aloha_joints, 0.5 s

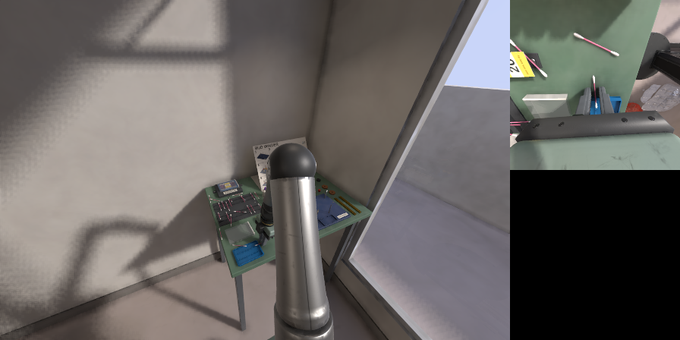R joints 20 33 -2 118 17 35 48, 452 -124 20, -1 17 -99, -99 -10 0, 15. Torso joints 535. Base. Camera 14 113 719, 77 -35 -53, -41 -91 0
[0.347, 0.570, -0.031, 2.060, 0.300, 0.609, 0.842, 0.13, 0.535, 0.000, 0.000, 0.000]

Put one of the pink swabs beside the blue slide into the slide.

[0.337, 0.575, -0.036, 2.061, 0.294, 0.601, 0.851, 0.00, 0.535, 0.000, 0.000, 0.000]
